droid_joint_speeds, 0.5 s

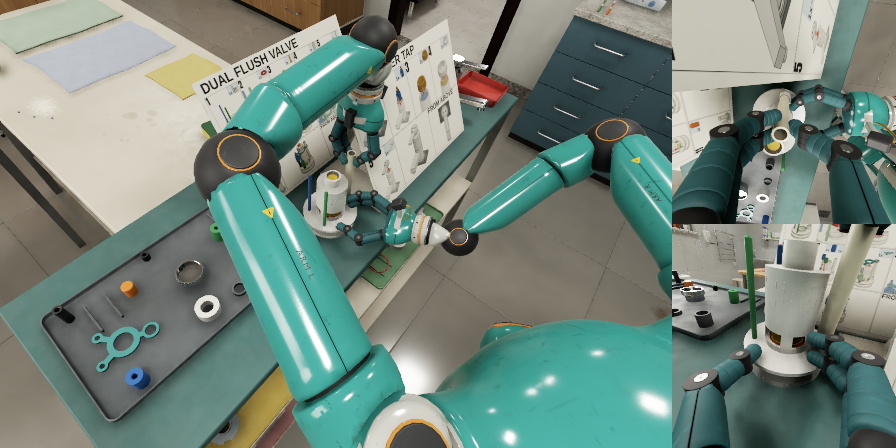R joints 113 42 -112 115 154 50 27, 522 111 45, 61 76 -22, 79 -60 15, 50, tips 0 -34 146, 12 33 147, -12 33 147. L joints 126 49 -83 76 -74 94 -88, 572 99 165, 2 2 -100, -79 -61 -3, 6, tips 0 12 145, 12 -10 146, -12 -11 146. Torso joints 408. Base. Camera 74 313 666, 56 -22 -80, -28 -96 6

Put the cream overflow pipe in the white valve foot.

[0.00, 0.00, 0.00, 0.00, 0.00, 0.00, 0.00, 0.60, 0.000, 0.000, 0.000, 0.000, 0.000, 0.000, 0.000, 0.000, 0.000, -0.06, 0.00, -0.01, 0.05, -0.04, -0.06, 0.03, 1.00, 0.000, 0.000, 0.000, 0.000, 0.000, 0.000, 0.000, 0.000, 0.000, 0.000, 0.000, 0.000, 0.000]
